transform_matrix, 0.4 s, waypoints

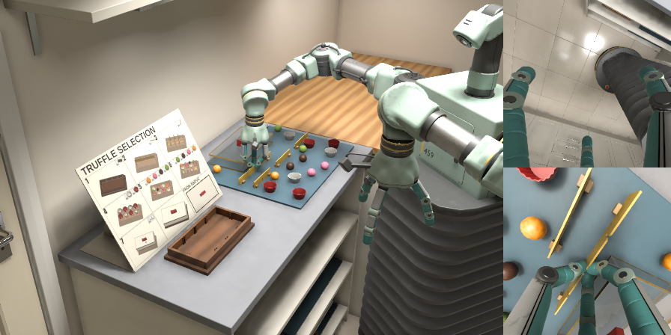R 368 -546 884, 1 1 -100, 61 -79 0, 0, tips 0 -8 147, 5 4 146, -6 4 145. L 409 192 1158, 0 0 -100, 0 -100 0, 142, tips 0 82 147, 71 -41 147, -71 -41 147. Base. Camera 1008 903 1786, -35 -79 -50, -92 40 0
right matrix: 0.795 0.607 0.005 0.368 0.607 -0.795 0.008 -0.546 0.009 -0.003 -1.000 0.884; gripper: 0.000; thumb: 0.000 -0.008 0.147; index: 0.005 0.004 0.146; middle: -0.006 0.004 0.145
left matrix: 1.000 0.000 -0.002 0.409 0.000 -1.000 0.000 0.192 -0.002 0.000 -1.000 1.158; gripper: 0.142; thumb: 0.000 0.082 0.147; index: 0.071 -0.041 0.147; middle: -0.071 -0.041 0.147
base: 0.000 0.000 0.000

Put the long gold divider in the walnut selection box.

right matrix: 0.794 0.607 0.006 0.368 0.607 -0.795 0.007 -0.546 0.009 -0.002 -1.000 0.920; gripper: 0.011; thumb: 0.000 0.009 0.136; index: -0.013 -0.008 0.131; middle: 0.013 -0.007 0.132
left matrix: 1.000 0.000 -0.001 0.409 0.000 -1.000 0.000 0.192 -0.001 0.000 -1.000 1.158
